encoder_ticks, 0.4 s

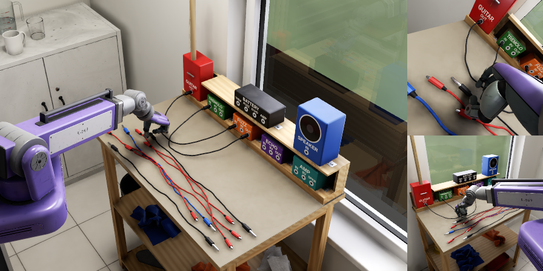R joints -40 77 15 -9 -47 21, 491 370 862, -11 -1 -99, 91 41 -11, 7, tips 17 29 104, 18 66 105, 6 36 86, -9 32 78, -18 33 70. Torso joints 683. Base. Camera 227 -1182 2053, 22 76 -61, 96 -28 0
1591,2927,15,1949,1510,2285,7,17,29,104,18,66,105,6,36,86,-9,32,78,-18,33,70,683,0,0,2048

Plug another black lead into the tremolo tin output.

1580,2901,22,1936,1534,2310,6,17,29,104,17,65,105,6,36,86,-8,31,78,-18,33,71,683,0,0,2048
